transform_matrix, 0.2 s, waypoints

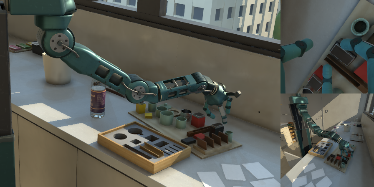R 789 81 968, 44 13 -89, -85 -26 -46, 55, tips 0 -36 152, 30 17 153, -32 18 152. Base. Camera -145 -1353 1663, 34 87 -35, 94 -34 7
matrix: 0.289 -0.851 0.439 0.789 -0.957 -0.258 0.130 0.081 0.003 -0.458 -0.889 0.968; gripper: 0.055; thumb: 0.000 -0.036 0.152; index: 0.030 0.017 0.153; middle: -0.032 0.018 0.152
base: 0.000 0.000 0.000

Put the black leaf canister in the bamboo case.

matrix: 0.281 -0.853 0.439 0.789 -0.960 -0.251 0.126 0.079 0.003 -0.457 -0.889 0.948; gripper: 0.042; thumb: 0.000 -0.033 0.152; index: 0.028 0.016 0.153; middle: -0.030 0.017 0.153
